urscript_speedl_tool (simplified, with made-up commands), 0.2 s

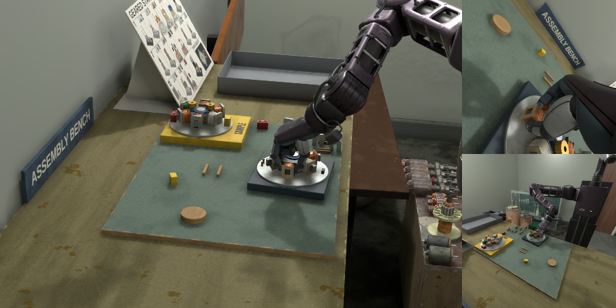R 134 671 1363, 3 98 18, -96 -2 26, 9, tips 13 25 104, 13 56 105, 5 37 53, -8 35 47, -18 35 42. Base. Camera 734, 1 43 90, 100 -3 0

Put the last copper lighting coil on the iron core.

speedl(in_tool([-0.025, 0.004, 0.006, 0.00, 0.00, 0.00]), a=5)
rq_move(255)
set_thumb([0.000, 0.000, 0.000])
set_index([0.000, 0.000, 0.000])
set_middle([0.000, 0.000, 0.000])
set_ring([0.000, 0.000, 0.000])
set_little([0.000, 0.000, 0.000])
set_base([0.000, 0.000, 0.00])
